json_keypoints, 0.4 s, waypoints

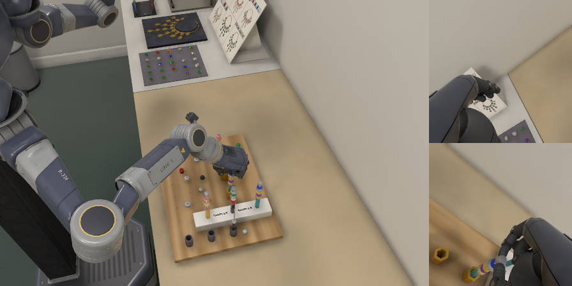R 573 -213 147, 2 3 -100, 100 3 2, 2, tips 18 34 106, 19 58 107, 7 45 64, -10 43 57, -22 42 51. L 505 338 417, 0 0 -100, -100 0 0, 96, tips 15 12 123, 21 -106 124, 4 -106 125, -13 -107 122, -28 -104 102. Base. Camera 390 -814 974, 15 65 -74, 97 -23 -1
{"right": {"points": [570.6, -216.3, 267.4, 562.1, -213.6, 147.2, 584.5, -212.9, 147.7], "thumb": [17.5, 34.0, 105.7], "index": [19.1, 57.6, 107.4], "middle": [6.6, 45.2, 63.6], "ring": [-9.8, 43.1, 56.7], "little": [-22.0, 41.6, 51.4]}, "left": {"points": [504.8, 338.2, 536.9, 446.5, 338.2, 417.0, 562.5, 338.2, 416.8], "thumb": [15.1, 12.0, 123.1], "index": [21.1, -105.7, 124.2], "middle": [4.0, -106.2, 125.3], "ring": [-12.5, -106.9, 121.5], "little": [-28.1, -104.4, 102.2]}, "base": [0.0, 0.0, 0.000]}

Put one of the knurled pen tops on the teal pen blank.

{"right": {"points": [567.4, -212.9, 265.5, 564.8, -206.6, 145.3, 579.0, -221.3, 145.9], "thumb": [18.4, 36.6, 104.7], "index": [19.7, 52.7, 105.5], "middle": [6.6, 45.3, 63.5], "ring": [-9.9, 43.2, 56.5], "little": [-20.9, 41.6, 51.4]}, "left": {"points": [505.2, 338.2, 536.8, 446.9, 338.2, 417.0, 562.9, 338.2, 416.7]}, "base": [0.1, 0.1, 0.000]}
